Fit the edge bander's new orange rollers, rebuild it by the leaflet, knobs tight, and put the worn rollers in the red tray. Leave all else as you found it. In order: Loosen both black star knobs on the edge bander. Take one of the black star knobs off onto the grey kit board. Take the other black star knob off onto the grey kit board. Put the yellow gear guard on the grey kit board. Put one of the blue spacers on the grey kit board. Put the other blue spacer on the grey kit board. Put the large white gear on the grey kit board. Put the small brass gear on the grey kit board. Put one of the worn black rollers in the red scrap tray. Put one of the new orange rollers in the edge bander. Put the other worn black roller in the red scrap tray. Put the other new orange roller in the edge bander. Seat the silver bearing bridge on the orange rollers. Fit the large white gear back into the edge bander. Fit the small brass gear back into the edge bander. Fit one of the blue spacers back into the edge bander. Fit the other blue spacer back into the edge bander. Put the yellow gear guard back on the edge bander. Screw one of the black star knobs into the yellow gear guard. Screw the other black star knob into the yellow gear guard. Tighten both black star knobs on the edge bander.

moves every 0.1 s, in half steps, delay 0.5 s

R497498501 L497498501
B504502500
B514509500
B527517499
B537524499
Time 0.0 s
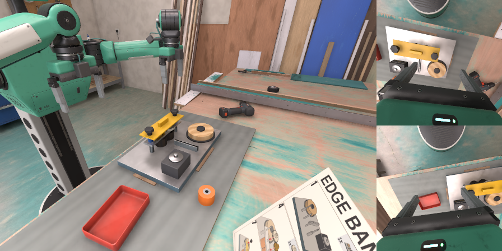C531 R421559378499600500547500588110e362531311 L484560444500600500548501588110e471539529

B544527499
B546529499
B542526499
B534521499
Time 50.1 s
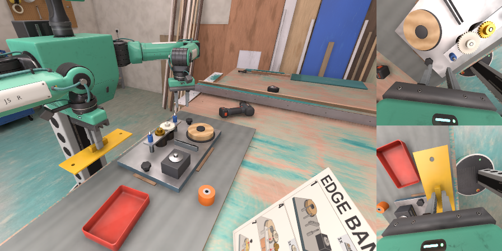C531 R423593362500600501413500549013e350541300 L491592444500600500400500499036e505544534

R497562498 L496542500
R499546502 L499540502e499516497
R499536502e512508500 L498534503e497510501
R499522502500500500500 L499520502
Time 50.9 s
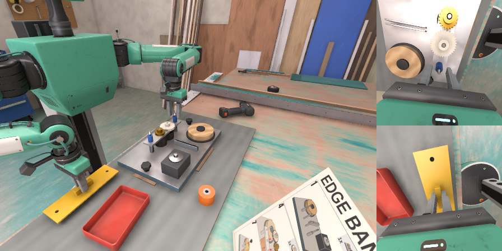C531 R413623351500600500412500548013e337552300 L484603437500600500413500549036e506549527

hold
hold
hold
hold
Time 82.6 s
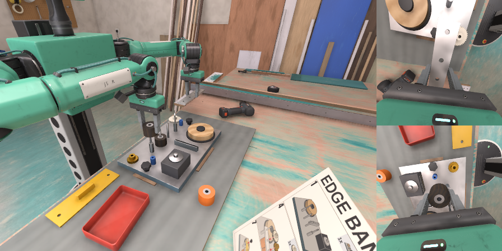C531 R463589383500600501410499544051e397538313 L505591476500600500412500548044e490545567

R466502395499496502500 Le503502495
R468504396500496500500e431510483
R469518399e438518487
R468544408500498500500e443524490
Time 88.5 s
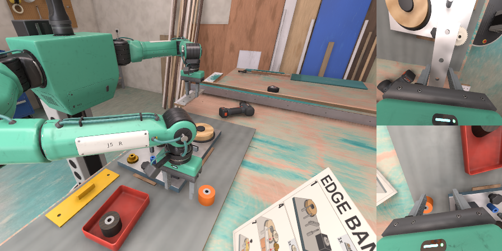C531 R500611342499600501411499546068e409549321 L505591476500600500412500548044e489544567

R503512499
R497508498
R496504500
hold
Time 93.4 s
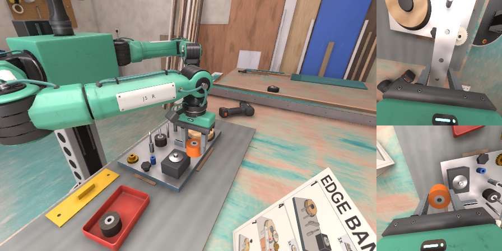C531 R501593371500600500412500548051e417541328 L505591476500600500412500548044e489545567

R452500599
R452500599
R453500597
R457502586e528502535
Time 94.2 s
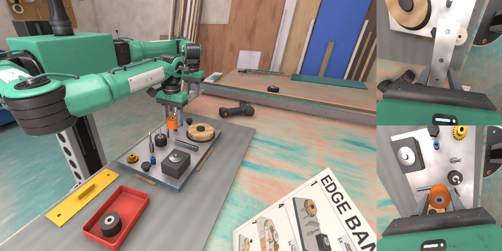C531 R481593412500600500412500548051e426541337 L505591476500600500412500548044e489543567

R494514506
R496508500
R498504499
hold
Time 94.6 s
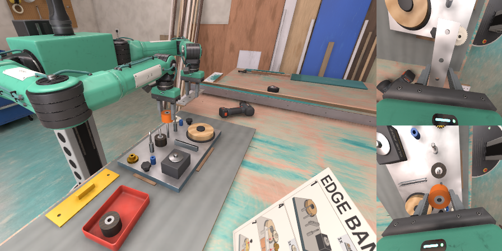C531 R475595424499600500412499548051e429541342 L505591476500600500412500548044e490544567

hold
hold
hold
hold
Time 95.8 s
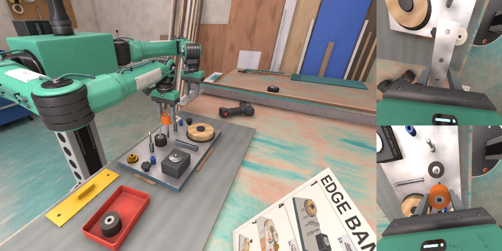C531 R475598424499600500412499548051e430543343 L505591476500600500412500548044e490544567

hold
R497522498
R497546498
R497560498
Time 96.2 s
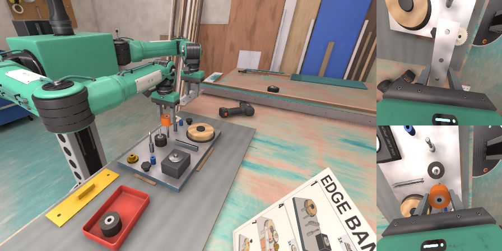C531 R475600424499600500412499548051e430545343 L505591476500600500412500548044e490544567

R498556499
R497548498
R497536498
R497524498e501510503
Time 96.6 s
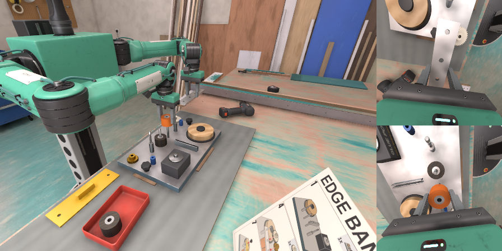C531 R475604424499600500412499548051e429547343 L505591476500600500412500548044e490544567

R498516499e502502504
R498508499
R498502499500500500516
hold
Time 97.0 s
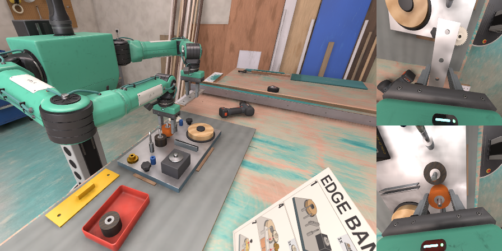C531 R475615424499600501412499548051e429554343 L505591476500600500412500548044e490544567

hold
hold
hold
hold
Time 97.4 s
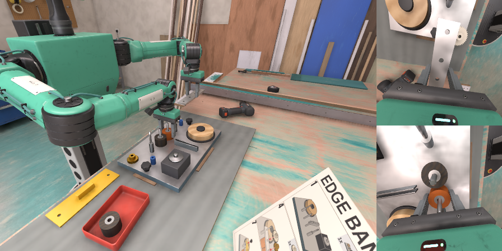C531 R475618424499600501412499548052e429554343 L505591476500600500412500548044e490544567

R492498491
R484498479
R478498466
R476498458
R476496458
R479496465
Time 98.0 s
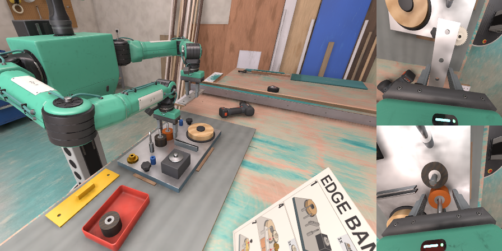C531 R475618424499600500412499548067e429554343 L505591476500600500412500548044e490544567

R484498477
R489498487
R494498494
R497498498
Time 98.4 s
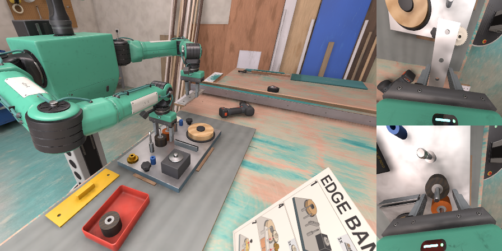C531 R470618416499600501412499548067e423554336 L505591476500600500412500548044e490544567

R497500498500500500460
R497500498501500498460
R498498499501500498460
R498498499500500500490
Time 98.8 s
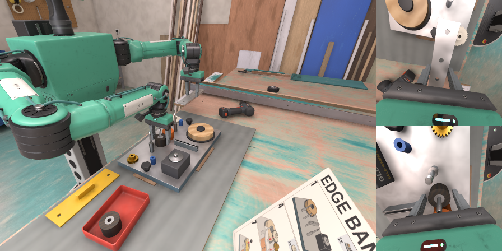C531 R468618413499600501412499548067e421554333 L505591476500600500412500548044e489544567

R498498499500500500490
R497498501498500499490
hold
hold
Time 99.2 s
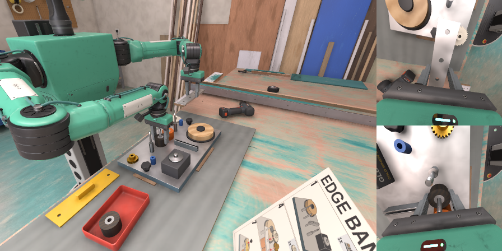C531 R468618412500600501412499548051e420554332 L505591476500600500412500548044e490544567

hold
hold
hold
R498492499
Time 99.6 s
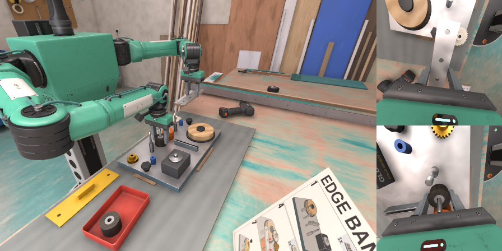C531 R468618413500600500412500548051e421554333 L505591476500600500412500548044e490544567

R498484499
R498470499
R497460498
R496448500
R497438501e503462499
R497426501
R497422498
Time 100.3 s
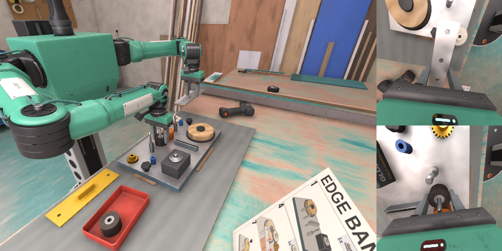C531 R468616412500600500412500548051e421552332 L505591476500600500412500548044e490544567

R495428488502500501500
R491440472
R485452445500498500500
R478460422500496500500
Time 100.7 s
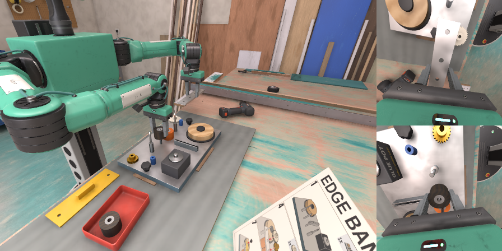C531 R468605412500600500412500548051e421545332 L505592476500600500412500548044e490544567

R475472407500496500500e434486443
R473484399500496500500
R474492397500496500500
R473496399500496500500
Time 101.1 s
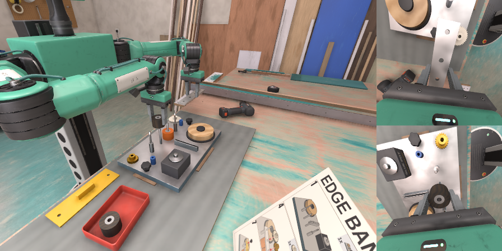C531 R468591409500600501412499548051e417539328 L505591476500600500412500548044e490544567

R473498399500496500500
R474498397498496499500
R474500397498496499500e423504465
R475504400500496500500e427502471 Le503502495
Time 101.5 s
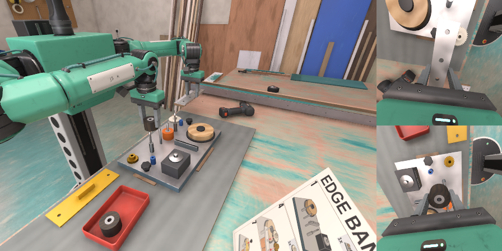C531 R463587389500600501411499545051e401537316 L505591476500600500412500548044e489544567

R474516402500496500500e432508477
R476532405500494500500e433516480
R479548416e446520485
R482566432497496501500
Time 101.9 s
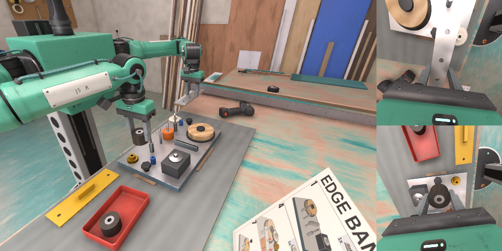C531 R458587368500600501409500542051e385539307 L505591476500600500412500548044e489543567

R487568455498496499500
R492566474500496500500
R496554491
R498538496
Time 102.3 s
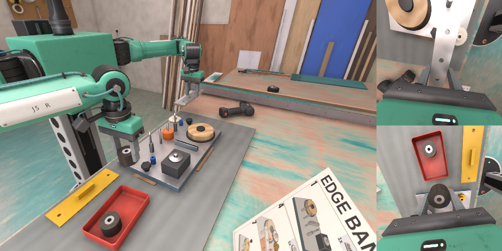C531 R454592347500600501408499539051e370542302 L505591476500600500412500548044e489544567

R498520499498500499500
R497510501
hold
R499500502
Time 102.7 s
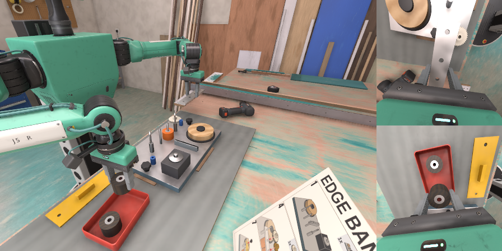C531 R452606339499600501407499537051e366548301 L505591476500600500412500548044e489544567

hold
R497498501
R497500501
R497520501
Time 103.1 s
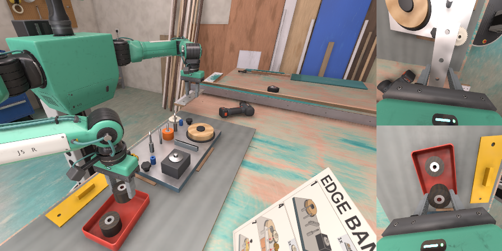C531 R452611339500600501407499536051e366549302 L505591476500600500412500548044e489544567

R499538502
R499544502
R499540502e510510503
R497530501
R497522501
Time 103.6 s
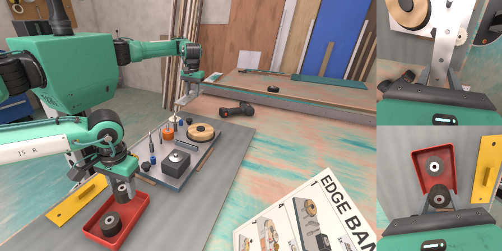C531 R452611339500600501407500536051e366550302 L505591476500600500412500548044e489544567

R497514501
R500508500
R500504500
R497502501500500500514
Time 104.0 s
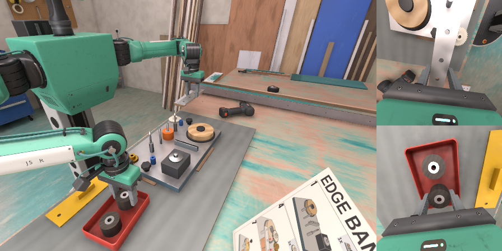C531 R452621339499600501407499536051e367552302 L505591476500600500412500548044e489544567

R497502501500500500513
hold
hold
hold
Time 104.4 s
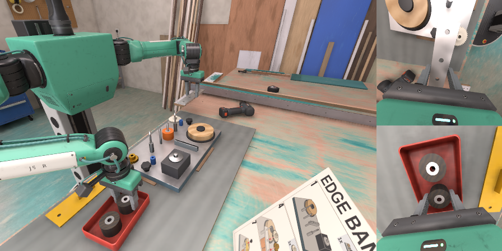C531 R452624339500600501407499537051e367554302 L505591476500600500412500548044e489544567

hold
hold
hold
R499498502
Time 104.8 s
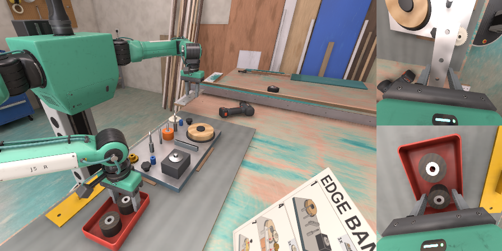C531 R452624339499600501407499537064e367554302 L505591476500600500412500548044e489544567

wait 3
R499488502
R499478502
R497466501
R498458496500500500504
R501456482500502500500
R508460463500504500500
R515468435500504500500
R518478413500504500500
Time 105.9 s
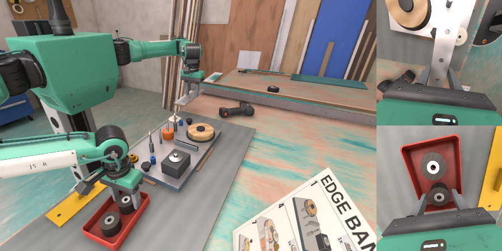C531 R452620339500600501407499537064e367552302 L505591476500600500412500548044e489544567

R519488403500504500500
R522492402500504500500e504490500
R522494402498504499500
R523496400498506499500
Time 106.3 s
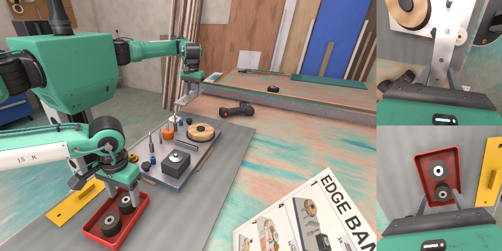C531 R454613332500600501408499538068e366549302 L505591476500600500412500548044e489544567

R521498399
R522500402498504499500
R522498402498504499500
R522498402498504499500
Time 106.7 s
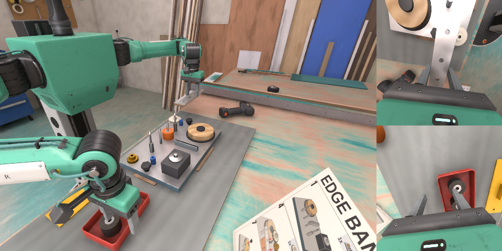C531 R459611311499600501409499541068e366548301 L505591476500600500412500548044e489544567

R522500402498504499500
R523502405498504499500e569500521
R520504414498504499500e571500525
R515506430498504499500e566506526
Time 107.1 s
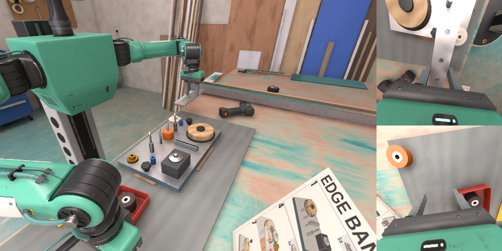C531 R464611290499600501410499544068e372549303 L505591476500600500412500548044e490544567

R510512450498504499500e557512526
R507514467e550510522
R504512486
R498512496
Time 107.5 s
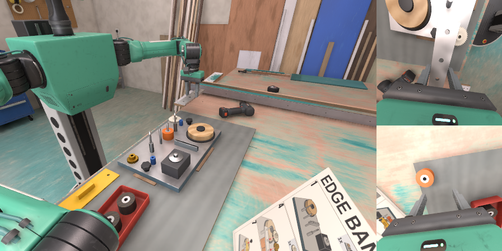C531 R469611270499600501412499547068e384549307 L505591476500600500412500548044e489544567

R497508501
hold
R499500502
hold
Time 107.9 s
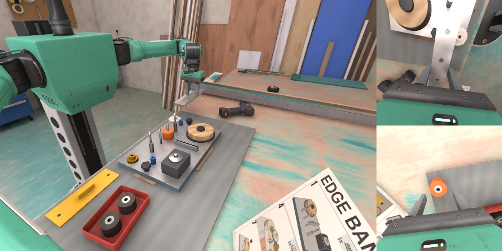C531 R471614262500600501412499548068e392550310 L505591476500600500412500548044e489544567

hold
hold
R497504501
R498512499
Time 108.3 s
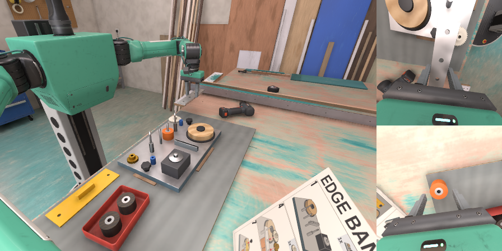C531 R471616262500600501412499548068e392551310 L505591476500600500412500548044e489544567

R498524499
R497530501
R496530502
R498524503
R499514502
R497508501
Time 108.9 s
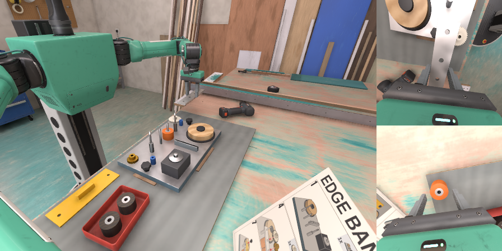C531 R471618261500600501412500548068e393552311 L505591476500600500412500548044e489544567

R496504502
R496502502
hold
R497498501500500500460
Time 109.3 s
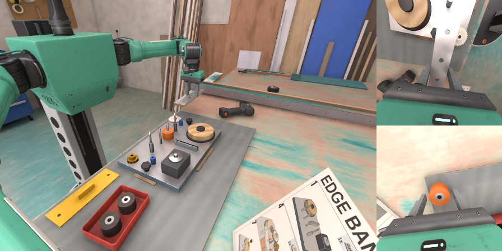C531 R471624261500600501412499548068e394555312 L505591476500600500412500548044e489544567

R498498503500500500460
R498498503500500500460
R496498502500500500490
R497498501500500500490
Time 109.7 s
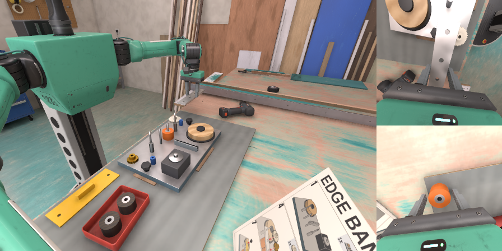C531 R471625261500600501412500548068e394556312 L505591476500600500412500548044e489544567

R497498501500500500490
hold
hold
hold
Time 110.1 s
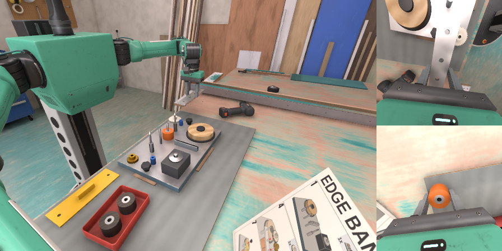C531 R471625261500600501412499548051e394556312 L505591476500600500412500548044e489544567

hold
R496488502
R496476502
R496460502
R498446503
R498426508
R496412514e489454491
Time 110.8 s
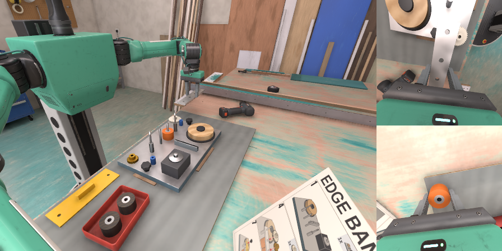C531 R471625261500600501412499548051e394555312 L505591476500600500412500548044e489544567

R497404529
R498406547
R498418568
R496436586
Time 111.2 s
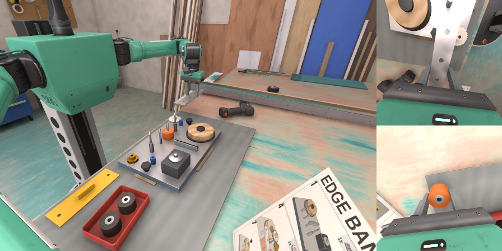C531 R471616261500600501412499548051e392551310 L505591476500600500412500548044e489544567

R496458599
R496476606
R497490609e487498495
R499496610e492496498
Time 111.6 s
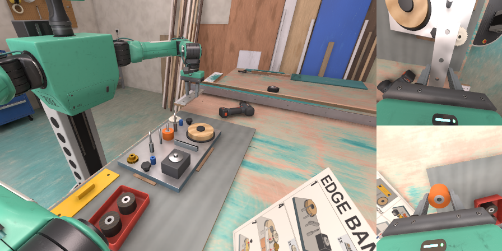C531 R471598268500600500412500548051e385542307 L505591476500600500412500548044e489544567

R498500612
R498500612
R498500612
R498500612
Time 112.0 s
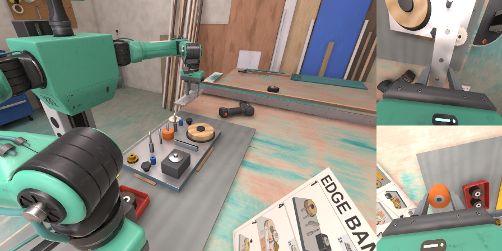C531 R471590292500600500412500548051e378540304 L505591476500600500412500548044e489544567

R498500612e526502508
R499498610e529496510
R499498610e532494512
R498500612
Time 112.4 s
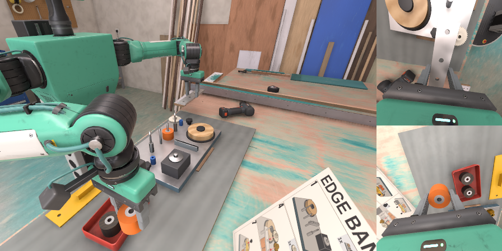C531 R470590311500600500412500548051e377540304 L505591476500600500412500548044e489544567

R497498609
R496498611
R497498609
R497498609
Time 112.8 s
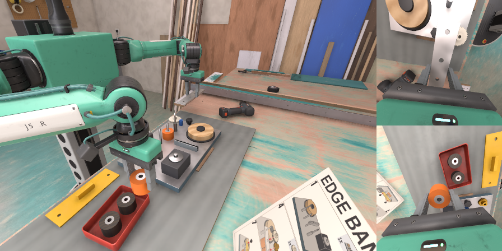C531 R470590334500600500412500548051e382539306 L505591476500600500412500548044e489544567

R497498609e558494531
R495498608
R496498606
R496500606
